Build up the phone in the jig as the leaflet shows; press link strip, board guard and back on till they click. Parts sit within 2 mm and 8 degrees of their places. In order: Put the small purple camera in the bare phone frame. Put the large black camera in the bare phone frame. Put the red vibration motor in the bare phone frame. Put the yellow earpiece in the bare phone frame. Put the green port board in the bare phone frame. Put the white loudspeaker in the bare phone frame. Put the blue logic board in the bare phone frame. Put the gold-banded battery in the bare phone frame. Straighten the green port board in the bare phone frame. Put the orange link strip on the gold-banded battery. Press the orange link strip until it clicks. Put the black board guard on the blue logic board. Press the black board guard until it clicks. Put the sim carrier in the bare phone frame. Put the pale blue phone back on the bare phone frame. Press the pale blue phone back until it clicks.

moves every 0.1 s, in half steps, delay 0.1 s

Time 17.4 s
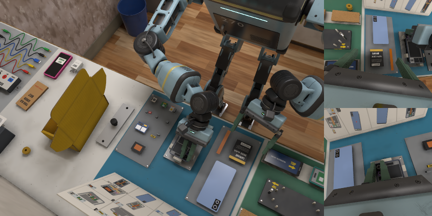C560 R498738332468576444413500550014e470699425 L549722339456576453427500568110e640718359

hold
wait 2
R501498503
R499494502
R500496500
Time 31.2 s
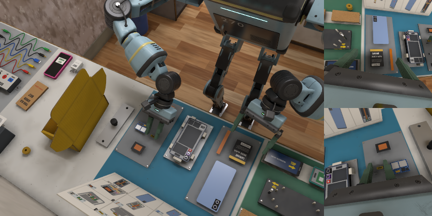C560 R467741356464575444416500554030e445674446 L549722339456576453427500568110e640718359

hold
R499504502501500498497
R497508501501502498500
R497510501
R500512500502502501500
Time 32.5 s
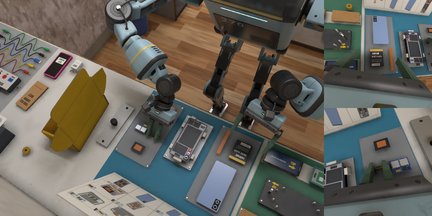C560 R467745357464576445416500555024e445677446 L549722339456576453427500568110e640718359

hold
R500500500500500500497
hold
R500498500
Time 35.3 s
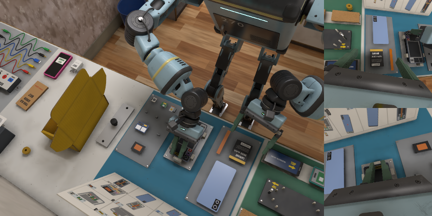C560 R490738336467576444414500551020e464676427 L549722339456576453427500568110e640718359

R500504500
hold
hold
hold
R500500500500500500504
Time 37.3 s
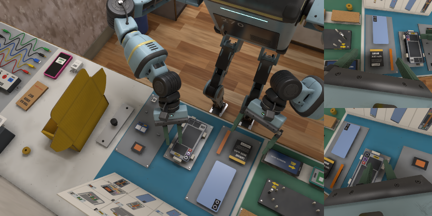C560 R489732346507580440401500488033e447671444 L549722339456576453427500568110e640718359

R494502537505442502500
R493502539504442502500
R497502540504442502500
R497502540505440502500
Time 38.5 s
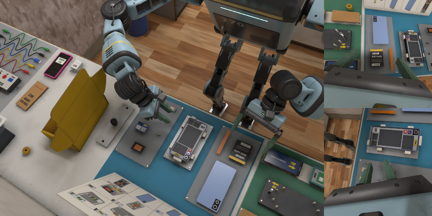C560 R485733372553585493488500401033e441682452 L549722339456576453427500568110e640718359

R492500542500442504500e508492486
R490500542500442504500e508490486
R491502540499442502500e508496486
R491506540500442500500e508500488
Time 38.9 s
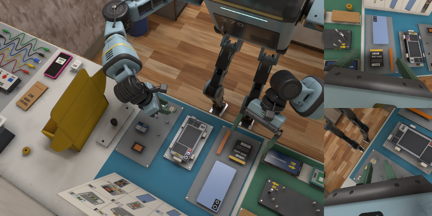C560 R483733382548586516532500405033e443682449 L549722339456576453427500568110e640718359

R491508540502442501500
R490512537501444503500
R491518529500448500500
R493524519500456500500
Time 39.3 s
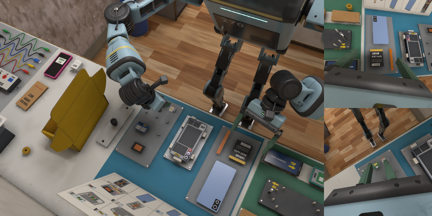C560 R481734390536586535569500428033e444682446 L549722339456576453427500568110e640718359

R498522510500468500500
R499518506500478500500
R499514502
R500510500
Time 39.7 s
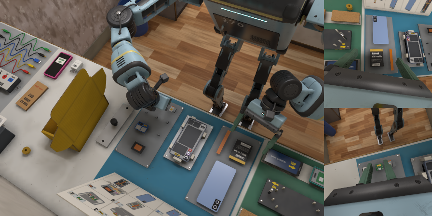C560 R480739393526586543586500449033e446684444 L549722339456576453427500568110e640718359

R500506500
hold
hold
hold
R500504500
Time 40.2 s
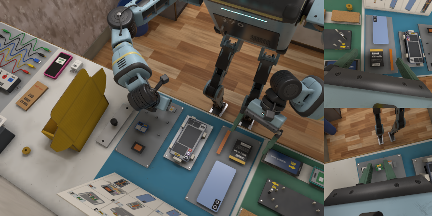C560 R480741393526586543586500449033e446685444 L549722339456576453427500568110e640718359

R501510498
R501512498499502502500
R500512500
R499510502500500500500
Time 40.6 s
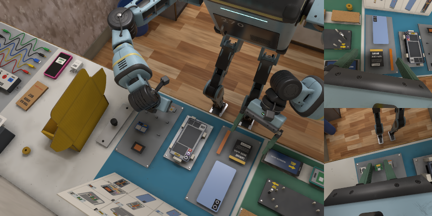C560 R480742393526587543586500448033e447686444 L549722339456576453427500568110e640718359

R500506500
R501504498
hold
R500500500
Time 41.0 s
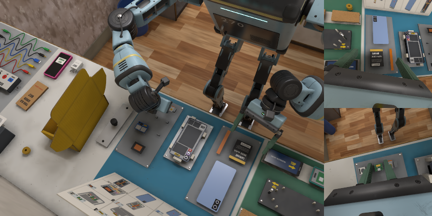C560 R480744393526586543586500449033e447686444 L549722339456576453427500568110e640718359

hold
R500498500500500500497
R500500500500500500496
R500500500500500500497
hold
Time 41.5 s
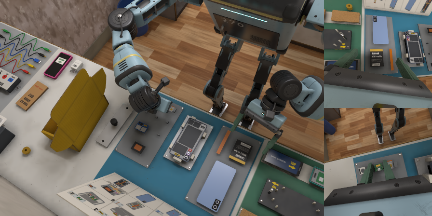C560 R480744393526586543586500449027e447686444 L549722339456576453427500568110e640718359

R500500500500500500497
hold
R500500500500500500497
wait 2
R500490500500506500496
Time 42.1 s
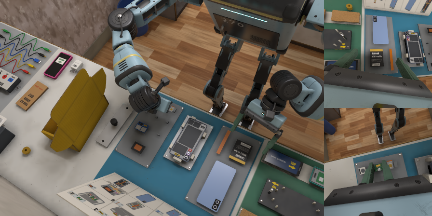C560 R480744393526586543586500449023e447686444 L549722339456576453427500568110e640718359

R502480501500514500508
R503474497498528499500
R504476495500542500500e482484525
R508476493500550500500
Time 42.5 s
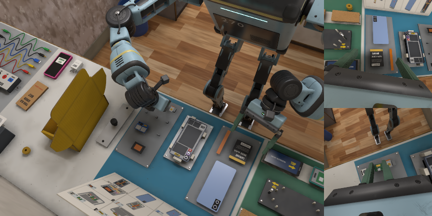C560 R481740393532587538577500436023e445685446 L549722339456576453427500568110e640718359

R512476488500554500500
R516478483500558500500
R519482482498558499500
R522486481498558499500
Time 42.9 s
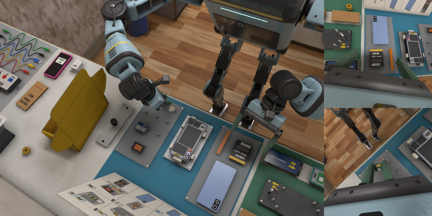C560 R484735390545587522544500410023e441683452 L549722339456576453427500568110e640718359

R523490478500558500500e487490523
R522494475500558500500e489488524
R522496477500558500500e489492524
R522498477498558499500e491492520
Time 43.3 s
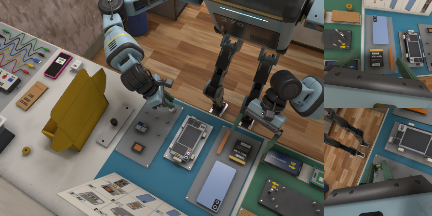C560 R489733385549587500501500400023e438681457 L549722339456576453427500568110e640718359

R522500477498556499500e492490518
R522498477500556500500
R522500477500558500500
R520500476500558500500
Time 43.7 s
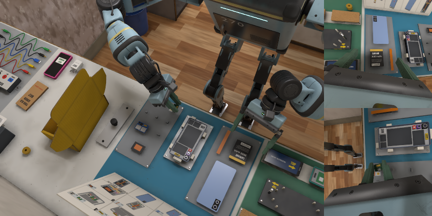C560 R494733380545587479458500409023e436679461 L549722339456576453427500568110e641718359

R519500478501558498500
R519500478500558500500e509470484
R519498478500558500500
R521498479498558499500
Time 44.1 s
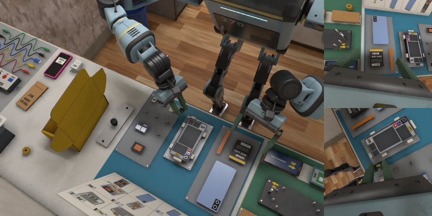C560 R498733375531587462424500435023e437674459 L549722339456576453427500568110e640718359

R521500479498558499500
R518500480501558498500
R516500479501558498500
R518500480500558500500e534490450
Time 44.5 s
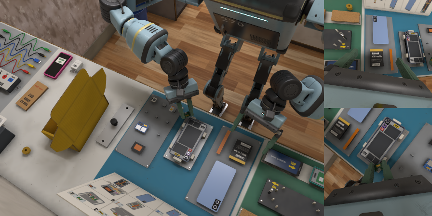C560 R502733370513587452403500474023e441670452 L549722339456576453427500568110e640718359

R520500481500558500500e540488446
R520502481500560500500e546496442
R519504482499560497500e550498444
R516508485499554497500
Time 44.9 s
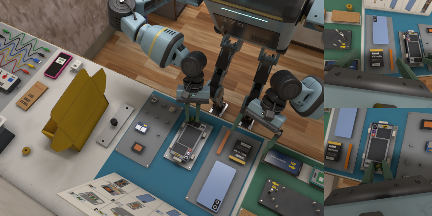C560 R506733366491587452402500518023e450669440 L549722339456576453427500568110e640718359

R512510488500546500500
R509512491500536500500
R505512494500524500500
R501512498500512500500
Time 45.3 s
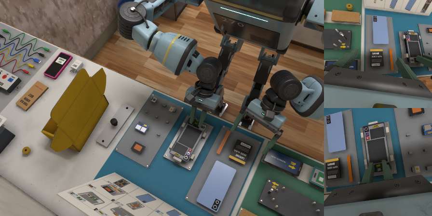C560 R509735364477587456412500548023e459670431 L549722339456576453427500568110e640718359

R500512500
hold
hold
hold
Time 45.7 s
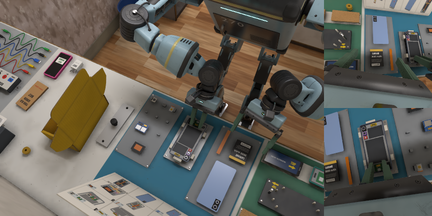C560 R509737363475587457414500550023e461672430 L549722339456576453427500568110e640718359

R499504502
R499508502
R499508502
R500506500
R500504500
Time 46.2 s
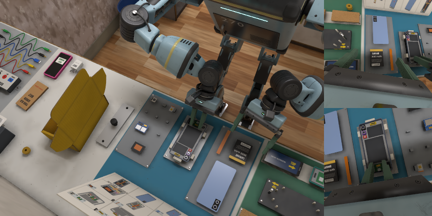C560 R508738364475587457414500550023e460672430 L549722339456576453427500568110e640718359

R500504500
hold
hold
R500500500500500500510
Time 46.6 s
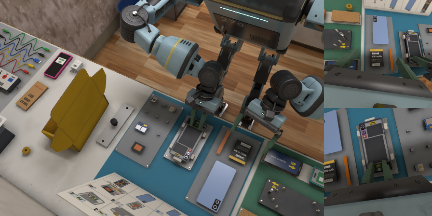C560 R508739364475587457414500550023e460673430 L549722339456576453427500568110e640718359

R500500500502500501504
hold
R498500499500500500500
hold
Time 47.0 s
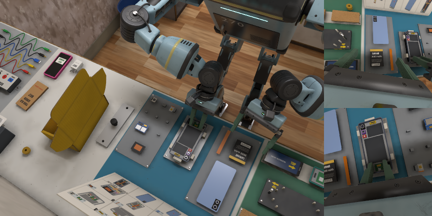C560 R508739364475587458414500550027e461673430 L549722339456576453427500568110e640718359

hold
hold
R497484503
R489468510497500501503
R466468526e471472531
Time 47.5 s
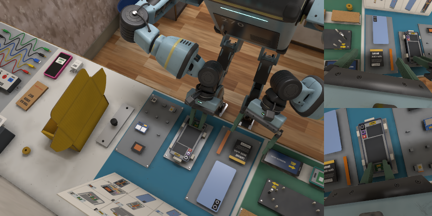C560 R508738364475587457414500550027e460672430 L549722339456576453427500568110e640718359

R445478543497502503500
R431488554494502504500
R423496562494502504500
R422500561494502504500e442496579
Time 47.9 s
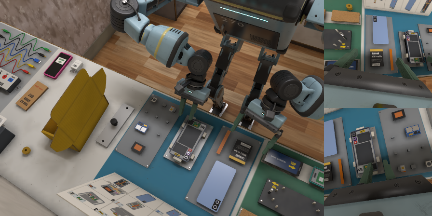C560 R497733372473585455414500551030e451668440 L549722339456576453427500568110e640718359

R422500561
R423500562497500503500
R424502560494502504500
R431510554494502504500e464508589
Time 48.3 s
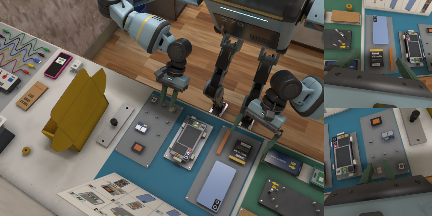C560 R480732386471582451414500551030e438668459 L549722339456576453427500568110e641718359

R445518543497500503500
R466524526498500504500
R483528512
R494524504499502502500
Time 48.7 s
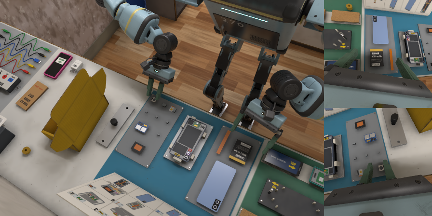C560 R468736395469580449415500552030e432671475 L549722339456576453427500568110e640718359

R497514501
R500506500500500500500
hold
hold
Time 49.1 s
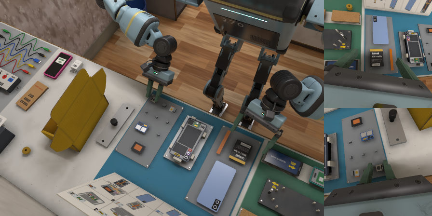C560 R467739396468580448415500552030e432674475 L549722339456576453427500568110e640718359

hold
R500502500500500500497
R502506501500498500500
R502510501500496500500
R500512500
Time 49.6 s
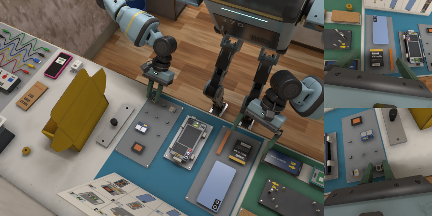C560 R468740396469580448415500552027e431674475 L549722339456576453427500568110e640718359

R500510500
R500508500
R500506500
hold
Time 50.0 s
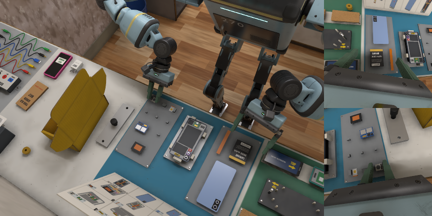C560 R468742396469580448414500551027e431675475 L549722339456576453427500568110e640718359

hold
R500500500500500500497
R500500500500500500496
R500500500500500500497
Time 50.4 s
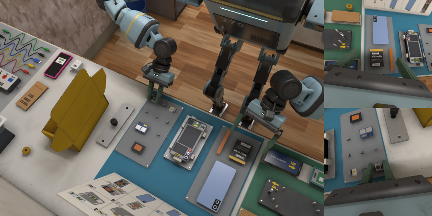C560 R468743396469580448414500551024e431676475 L549722339456576453427500568110e640718359

hold
R500500500500500500497
hold
hold
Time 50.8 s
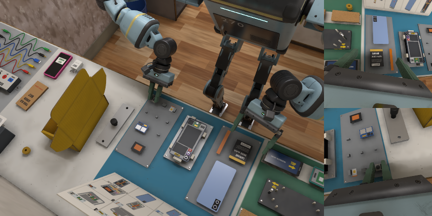C560 R468743396469580448414500551020e431676475 L549722339456576453427500568110e640718359

R500488500500506500500
R501472498500514500500e505480485
R510462493500526500500e511474461
R517458486500540500500e525476430
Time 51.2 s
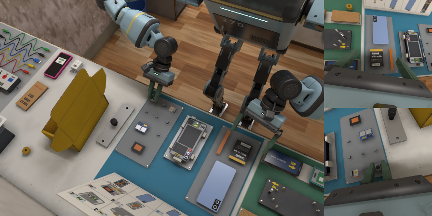C560 R468740396467580449417500555020e432674474 L549722339456576453427500568110e640718359

R529468476500550500500e541484402
R542478466500554500500e554490386
R547492464500556500500e562500388
R548494463500558500500e570506396
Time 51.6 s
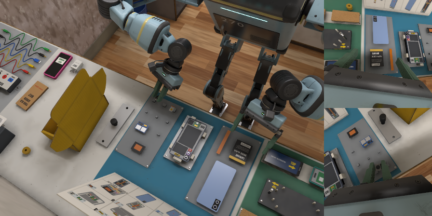C560 R474733391451580464441500580020e440670454 L549722339456577453427500568110e640718359

R548500463500556500500e579494404
R550504463500556500500e591468412
R550498463500556500500e597454423
R550500463500556500500e601462434 Le500500500
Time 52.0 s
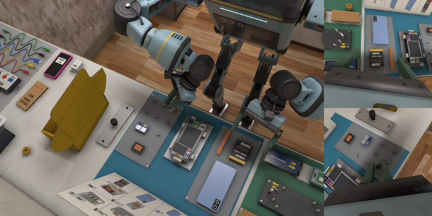C560 R484733383440579488480499598020e457667433 L549722339456576453427500568110e640718359

R550502463500558500500e598478444
R550498463500556500500e596496449
R546502466500550500500e586504462
R540508470498546499500e576512469
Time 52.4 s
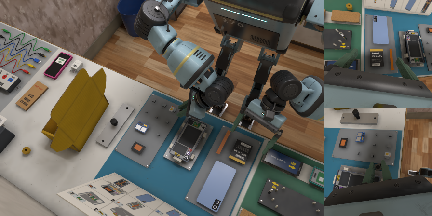C560 R495732375441579515524499597020e479663420 L549722339456576453427500568110e640718359

R528512478498534499500e555522477
R517514486500522500500
R507516494500510500500
R501510498
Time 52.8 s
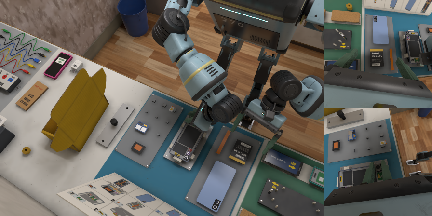C560 R502735370447579530549499587020e492667415 L549722339456576453427500568110e640718359

hold
R500502500
hold
hold
R500504500
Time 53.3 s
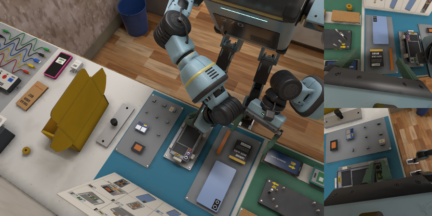C560 R503736370447579531550500587020e493668414 L549722339456576453427500568110e640718359

R498506499500502500500
R499508497
R501506498
R500504500
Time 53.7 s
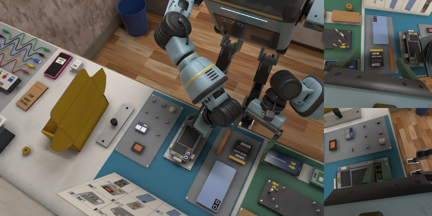C560 R503738369447579531550499586020e493669414 L549722339456576453427500568110e640718359

R500502500
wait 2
R499498502
R499494502
R499496502
